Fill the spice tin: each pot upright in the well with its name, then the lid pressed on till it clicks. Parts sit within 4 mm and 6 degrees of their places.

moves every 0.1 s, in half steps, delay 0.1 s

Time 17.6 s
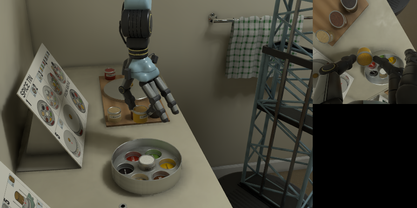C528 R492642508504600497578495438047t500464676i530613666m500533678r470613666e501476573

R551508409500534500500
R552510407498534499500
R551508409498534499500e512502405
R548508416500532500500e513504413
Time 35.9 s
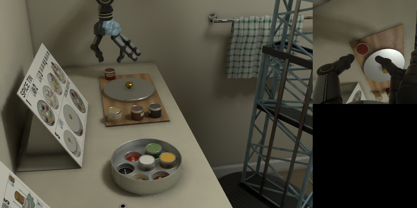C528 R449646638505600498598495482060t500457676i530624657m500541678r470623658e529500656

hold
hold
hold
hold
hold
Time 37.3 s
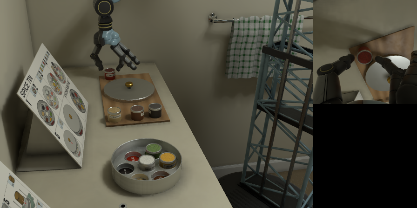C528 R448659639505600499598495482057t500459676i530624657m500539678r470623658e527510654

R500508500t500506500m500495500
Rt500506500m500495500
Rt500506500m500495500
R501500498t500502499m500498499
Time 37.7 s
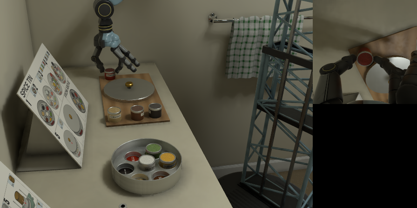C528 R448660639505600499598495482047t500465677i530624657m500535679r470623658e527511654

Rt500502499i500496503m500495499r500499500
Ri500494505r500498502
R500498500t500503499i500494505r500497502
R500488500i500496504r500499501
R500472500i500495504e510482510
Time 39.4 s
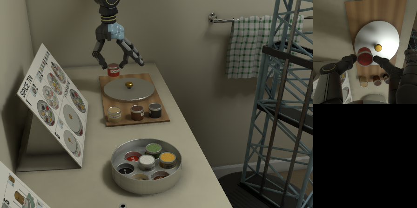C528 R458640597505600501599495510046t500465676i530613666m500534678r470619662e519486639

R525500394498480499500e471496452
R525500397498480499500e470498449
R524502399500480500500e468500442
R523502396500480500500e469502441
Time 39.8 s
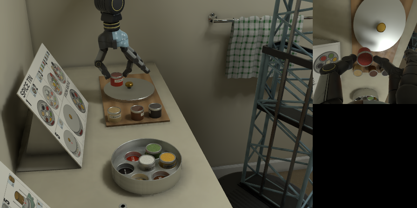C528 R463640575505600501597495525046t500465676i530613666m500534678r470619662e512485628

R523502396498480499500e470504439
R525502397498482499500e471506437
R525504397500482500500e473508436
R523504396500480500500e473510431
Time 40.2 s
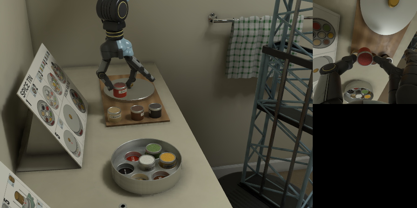C528 R468641552505600502592495539046t500465676i530613666m500534678r470619662e506486614

R523504396500480500500e474512430
R525504397500480500500e476516428
R525506397500480500500e478516425
R523506396500480500500e481518424
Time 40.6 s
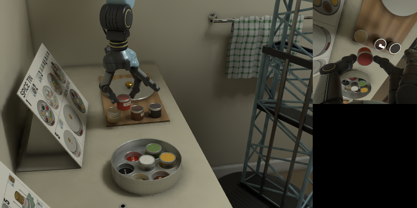C528 R474642529504600503585495552046t500465676i530613666m500534678r470619662e500489598

R523504396500480500500e484518424
R525504397499480502500e486518423
R525506397499480502500e489518423
R524506399500482500500e491520420
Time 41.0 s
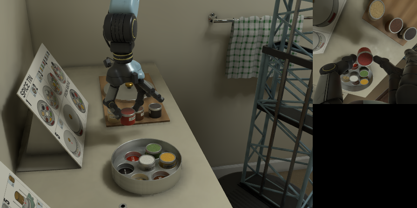C528 R479643506504600503576495565046t500465676i530613666m500534678r470619662e497493581

R522506405500482500500e494522426
R519506415497484500500
R513502441497488500500
R509500464500494500500
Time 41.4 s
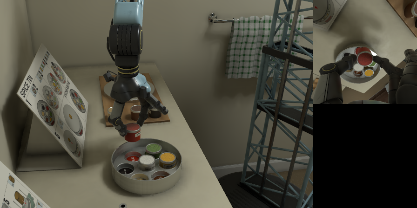C528 R483645487503600504567495574046t500465676i530613666m500534678r470619662e496497567

R505500484500498500500
hold
hold
hold
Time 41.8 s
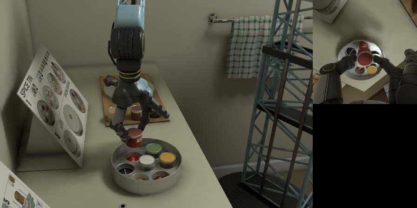C528 R484645484503600504566495575046t500465676i530613666m500534678r470619662e496497565

hold
hold
hold
R499510502
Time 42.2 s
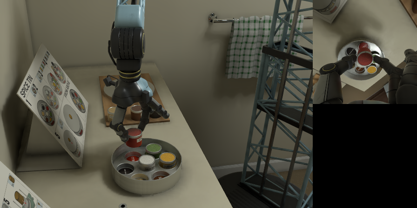C528 R484645484503600504566495575046t500465676i530613666m500534678r470619662e496497565

R499522502
R500538500e497532493
R498548499e497542490
R498544499e498534489
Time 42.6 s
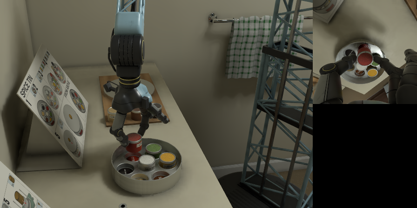C528 R484653484504600504566495575046t500465676i530613666m500534678r470619662e496504564

R498534499e499528492
R500528500
R502524501
R500520500
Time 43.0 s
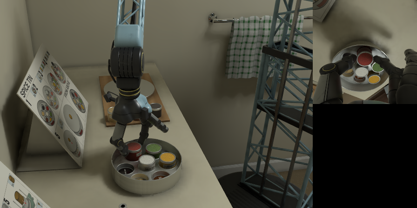C528 R483659484504600504566495575046t500465676i530613666m500534678r470619662e496509562

R500516500
R500508500
hold
R502500501
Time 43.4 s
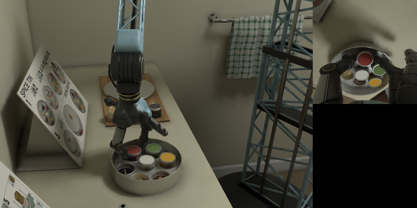C528 R483662484503600504566495575046t500465676i530613666m500534678r470619662e496510561

hold
hold
R500500500t500502500m500496499r500499500
R500498500t500501500m500499500r500499500
R500496500t500499500m500501500r500501499
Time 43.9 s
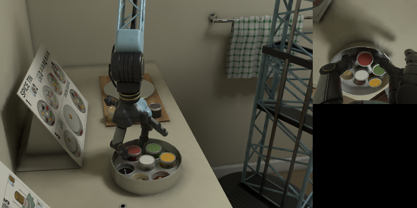C528 R483662484503600504566495575047t500464676i530613666m500534678r470617663e496510561

R500494500r500499501
R500488500t500499500m500501500r500498502
R500478500t500499500m500501500r500499501
R500456503t500497500m500503500r500501499e501466513
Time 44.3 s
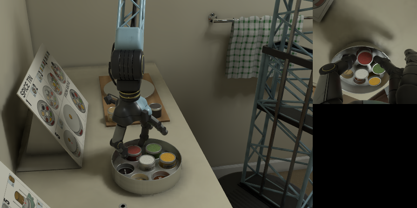C528 R484659484503600504566495575049t500463676i530613666m500536678r470617664e496508562

R500434510t500498500i500506496m500501500r500505496e501454523
R500428534500498500500t500495500i500508494m500503500r500506495e503440544
R500436562t500495500i500509493m500504500r500506495e504442562
R501460584501496498500i500506495
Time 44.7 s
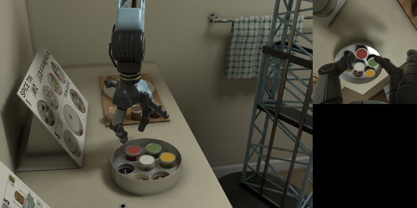C528 R483645491502600504565496576056t500459676i530620661m500539678r470622659e496495571

R501482597i500504497r500502498
R500494602501496498500i500502498e510474579
R499498603501496498500e511480580
R501504604r500501499e514482577
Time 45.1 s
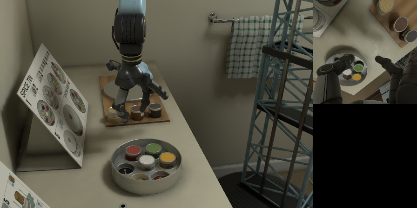C528 R484642513503600504563495578060t500457676i530622659m500541678r470624658e499489588

R500508602500496500500e515488575
R500510602500496500500i500503497
R502512600501496498500i500503497
R502512590i500503497
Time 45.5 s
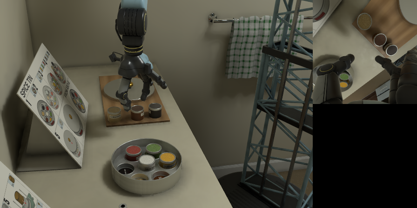C528 R484644535503600504560495580060t500457676i530619662m500541678r470624657e502486603

R501512577500498500500i500506495e517498555
R501508557e514500542
R501504536i500507493e508500523
R499502514i500503497
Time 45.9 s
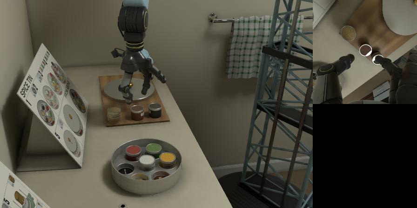C528 R484646548503600504559496580060t500457676i530623658m500541678r470625657e505485612

Ri500502498
hold
Ri500504496
hold
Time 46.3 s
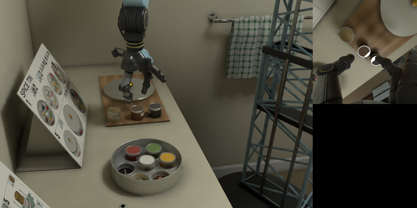C528 R484646549503600504560495580060t500457676i530621660m500541678r470625657e505485612

hold
Ri500503497
Ri500503497
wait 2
R499512502i500503497
R499528502
R499548502
R497558500t500502500i500505496m500498500e489550495
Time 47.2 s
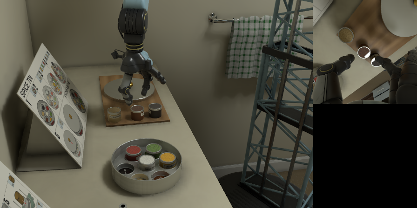C528 R484651549503600504560495580060t500457676i530620661m500541678r470625657e504490611

R497548500t500505500m500494500
R500530500t500505500
R500514500t500505500m500494500
Rt500505500m500494500
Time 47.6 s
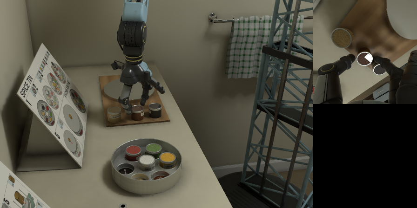C528 R483660549503600504560495580052t500461676i530624657m500536678r470625657e503497610

Rt500505500m500494500
Rt500502500m500499500
Rt500503499i500498502m500495498r500498502
Ri500496503r500494505
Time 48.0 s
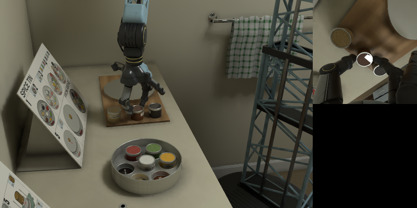C528 R483660549503600504560495580047t500464676i530625657m500534679r470625657e503497610

R500498500t500504499i500495504m500494499r500493506
R501486498i500496504m500495499
R501470498i500493505r500495504
R502444501e510458510
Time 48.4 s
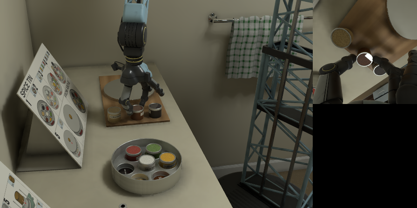C528 R483658549503600504560495580046t500464676i530619661m500533678r470618663e503494610

R501424496e515442513
R507422470501502498500e511442495
R515436442501506498500e501458471
R522462412500510500500i500499501r500498501e489480447
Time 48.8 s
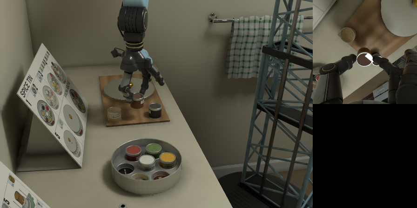C528 R484643545503600504561495579046t500464676i530614665m500533678r470615665e505482609

R524486399500512500500e480500432
R526500396501512498500e478512425
R526502396498512499500e480516422
R526502396500512500500e482520423
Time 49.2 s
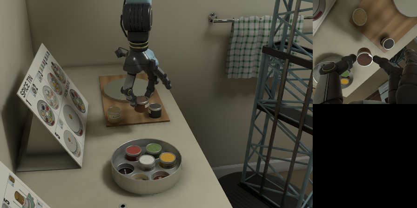C528 R490640523503600504567495574046t500464676i530613666m500533678r470613666e501483593

R526504396500512500500e484522419
R526506393500510500500e487522419
R526506393499510502500e491524414
R528508397499512502500e494524416
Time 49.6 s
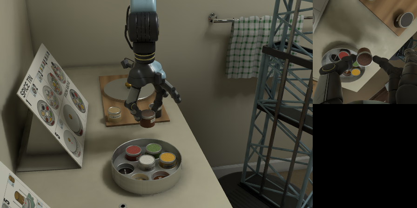C528 R495641500504600504574494567046t500464676i530613666m500533678r470613666e498489574

R525508397497512500500e497526419
R526510396498512499500e500530418
R525510397500512500500e504528416
R523510403499510502500e507526419
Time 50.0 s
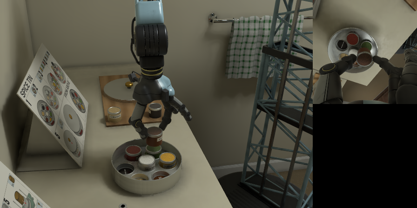C528 R501643477505600503580494560046t500464676i530613666m500533678r470613666e497495556

R522508415499510502500e508526431
R515504439
R509504464499504502500
R505502484
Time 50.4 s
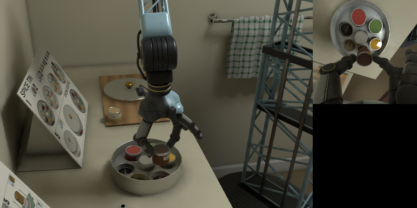C528 R505645461504600503583495555046t500464676i530613666m500533678r470613666e499499544

hold
R500498500498500499500
hold
hold
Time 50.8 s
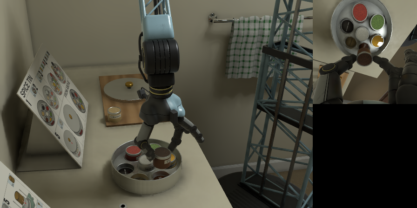C528 R505645460504600503584495554046t500464676i530613666m500533678r470613666e499499544

hold
hold
R499510502
R500522503
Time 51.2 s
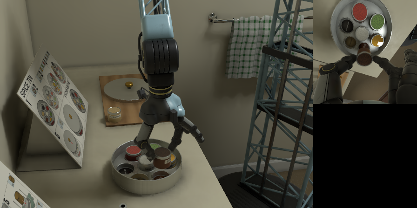C528 R505646460504600503584495554046t500464676i530613666m500533678r470613666e499500544

R502536504
R500546503
R502546501e500538490
R502534501e500528493
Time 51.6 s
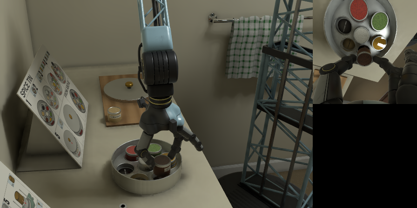C528 R505655460505600503584495554046t500464676i530613666m500533678r470613666e499506542

R502526501e500524497
R500522500
R500520500
R500518500
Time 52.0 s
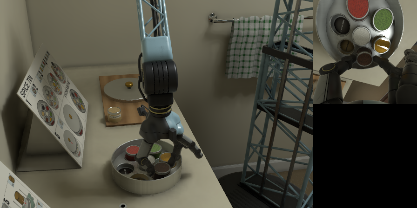C528 R505660460505600503584495554046t500464676i530613666m500533678r470613666e499511541

hold
hold
R502500501
hold
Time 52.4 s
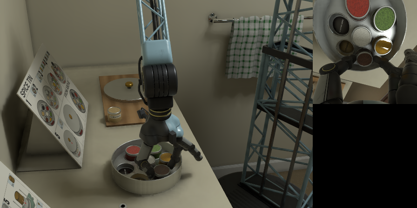C528 R505661460504600503584495554045t500464676i530613666m500533678r470613666e499511541

R500500500
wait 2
Rt500502500m500498500
R500498500t500499500m500499500
R500496500m500501500
R500494500t500499500
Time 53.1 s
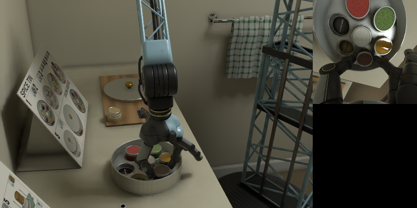C528 R505661460504600502584495554047t500463676i530613666m500534679r470613666e499511541

R500488500t500499500m500501500
R502476501t500498500m500501500
R499450504t500496500i500501499m500505500r500501499
R493426513500504500500t500499500i500506495m500502500r500506495e496446529
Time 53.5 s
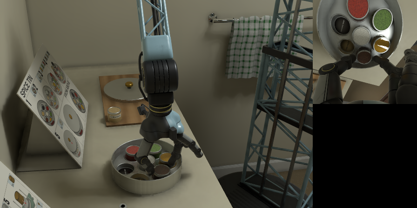C528 R505655460504600502584495554051t500461676i530613666m500535678r470613666e499506542

R479428539500514500500t500497500i500509493m500504500r500509494e493444554
R465446569501524498500t500496500i500509493m500504500r500508494e492450569
R455470586501532498500i500506495r500506496e493462579
R452486594500536500500i500504497e494474580
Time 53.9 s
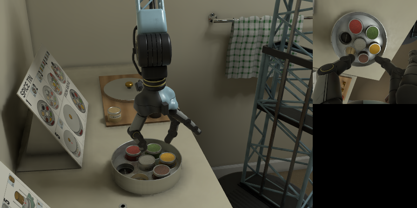C528 R499643473504600502592495540059t500458676i530622659m500540678r470623658e497494556

R451494598500536500500e496480584
R451496598501534498500r500501499e499482583
R450498597501534498500e501486580
R451500595500536500500e504490577
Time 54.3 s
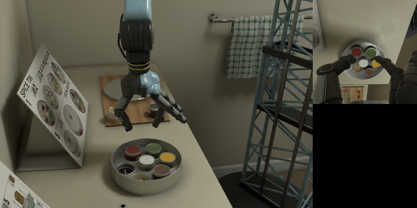C528 R488642495505600501599495514060t500457676i530625657m500541678r470623659e497490574

R452504596500536500500e506490574
R452504596500534500500e508492570
R450506597500534500500e510496571
R451508598500534500500e511498570
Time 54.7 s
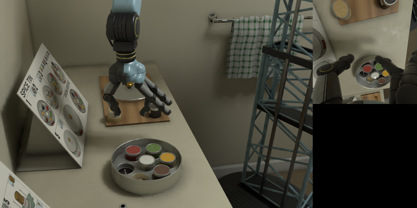C528 R477643516505600499599495487060t500457676i530625657m500541678r470623659e499489590

R452508596502534501500e512500565
R454508595502534501500e513504561
R455510589500532500500e513506557
R460508579500530500500e512506548
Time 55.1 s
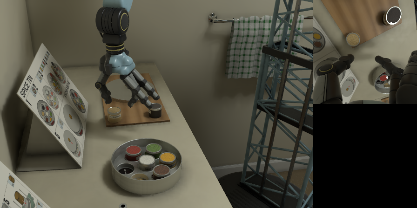C528 R467645536505600498592495462060t500457676i530625657m500541678r470623659e502489604

R472506556500522500500e508508533
R482504532500512500500
R492502514
hold
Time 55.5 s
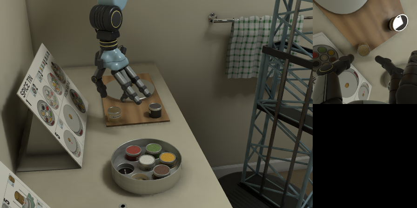C528 R462646545505600497588494452060t500457676i530625657m500541678r470623658e503491610

R500500500502500501500
R501500498
hold
hold
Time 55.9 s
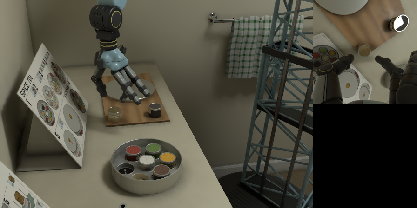C528 R462646545504600498587495452060t500457676i530625657m500541678r470623658e503490609

hold
R502508501
R503518500
R503534500
R504546501
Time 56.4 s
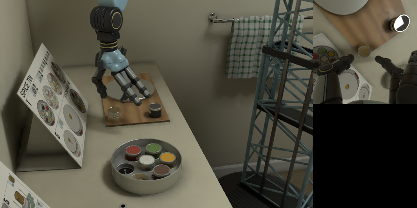C528 R463649545505600498588495452060t500457676i530625657m500541678r470623658e502493608

R503548502e494536495
R500540500t500502500m500498500e496534499
R500530500t500505500m500494500
R501520498t500505500
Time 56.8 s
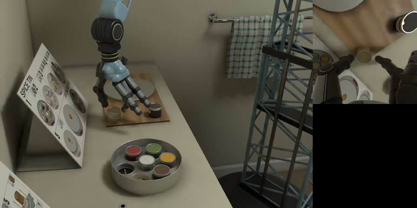C528 R463658545505600498587495452059t500457676i530625657m500540678r470623658e501500607

R501510498t500505500m500494500
Rt500505500m500494500
Rt500506500m500494500
Rt500501500m500499500
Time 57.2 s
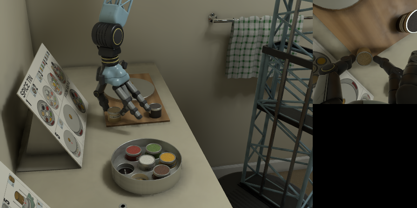C528 R463660545505600498588495452047t500463676i530625657m500533679r470623658e501501607

Rt500502499i500498501m500495498r500499500
Ri500496503r500498502
R500496500t500504499i500495504m500494499r500497502
R500486500i500494505r500499501
